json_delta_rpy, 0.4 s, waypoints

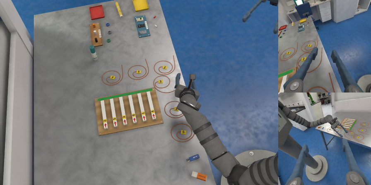R 350 -306 286, 16 89 -43, 98 -21 -6, 124. L 590 -73 58, 34 -80 -50, -92 -19 -33, 52. Camera 340 752 1326, 28 -45 -85, -91 -42 -8

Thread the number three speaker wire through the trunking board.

{"right": {"position": {"x": -0.1, "y": 0.1, "z": 0.1}, "rotation": {"roll": 0.1, "pitch": 0.0, "yaw": 0.0}}, "left": {"position": {"x": 5.5, "y": -9.7, "z": -5.0}, "rotation": {"roll": 0.0, "pitch": -0.4, "yaw": -0.4}}}
